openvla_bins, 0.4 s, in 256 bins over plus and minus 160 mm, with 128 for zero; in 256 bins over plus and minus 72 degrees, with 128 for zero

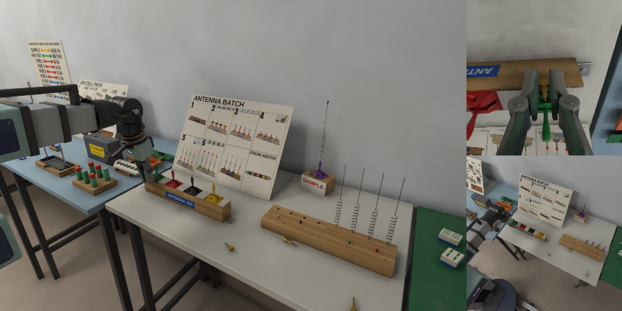R -268 70 852, 10 84 52, -82 -22 52, 10. Base. Camera 476, -2 -91 -41

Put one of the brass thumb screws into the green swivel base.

120 133 118 129 128 128 0 128 128 128
